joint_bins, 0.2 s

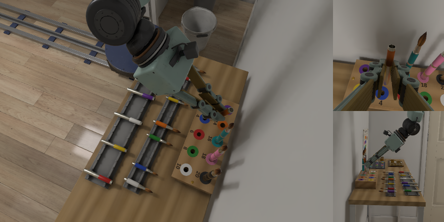R joints -33 48 111 104 39 27, 638 641 933, 2 73 -68, 100 -2 0, 13. Torso joints 164. Camera 882 595 1427, -36 -15 -92, -37 93 -1

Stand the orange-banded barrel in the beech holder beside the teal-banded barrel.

131 140 133 153 163 98 0 128
